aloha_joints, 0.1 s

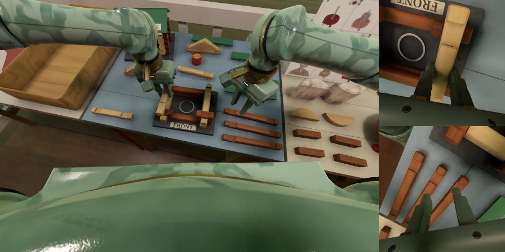R joints 80 46 -75 128 130 -123 3, 354 -168 957, -10 1 -99, 86 51 -8, 33. L joints 102 31 -104 110 116 -83 91, 427 77 934, -3 -14 -99, 20 97 -14, 24. Torso joints 313. Base. Camera 134 -2 1324, 39 -1 -92, -3 -100 0
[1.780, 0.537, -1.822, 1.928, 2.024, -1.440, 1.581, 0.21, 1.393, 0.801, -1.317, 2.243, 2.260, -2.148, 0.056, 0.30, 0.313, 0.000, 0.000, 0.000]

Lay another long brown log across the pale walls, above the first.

[1.781, 0.537, -1.822, 1.928, 2.024, -1.441, 1.581, 0.00, 1.378, 0.876, -1.325, 2.264, 2.208, -2.108, 0.145, 0.30, 0.313, 0.000, 0.000, 0.000]
